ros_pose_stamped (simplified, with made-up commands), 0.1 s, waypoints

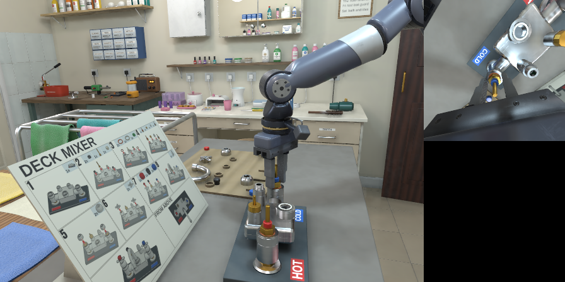R 573 210 105, 0 0 -100, 46 89 0, 34. Base. Camera 473 920 416, 33 -90 -28, -94 -33 -4
pose: {position: {x: 0.5729, y: 0.2104, z: 0.1051}, orientation: {x: 0.235, y: 0.972, z: 0.001, w: 0.000}}
gripper: {position: 0.0342}
base: {forward: 0.0000, left: 0.0000, turn_left: 0.000}

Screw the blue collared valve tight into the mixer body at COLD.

pose: {position: {x: 0.5737, y: 0.2105, z: 0.1055}, orientation: {x: 0.243, y: 0.970, z: 0.003, w: 0.002}}
gripper: {position: 0.0000}
base: {forward: -0.0002, left: -0.0001, turn_left: 0.000}
